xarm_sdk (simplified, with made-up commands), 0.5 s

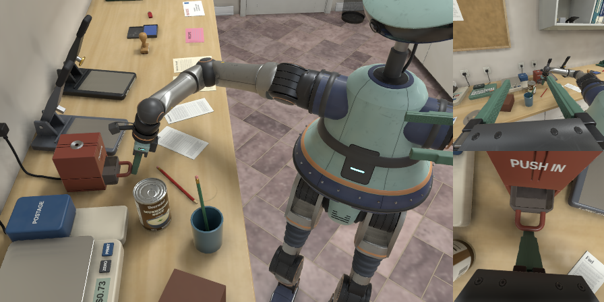R 318 -589 30, 17 -29 -94, -86 -52 1, 0. L 315 68 430, 24 -97 -7, -97 -24 5, 80. Camera 879 0 847, -64 -33 -69, -45 89 0
right.set_servo_cartesian([317.6, -589.4, 30.4, 179.5, -19.6, -58.7])
right.set_gripper_position(0)
left.set_servo_cartesian([314.9, 67.8, 430.0, 144.8, -85.1, -40.9])
left.set_gripper_position(850)

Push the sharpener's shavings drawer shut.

right.set_servo_cartesian([333.8, -617.0, 31.1, 179.6, -19.8, -58.8])
right.set_gripper_position(2)
left.set_servo_cartesian([315.3, 67.2, 429.9, 144.9, -85.1, -41.0])
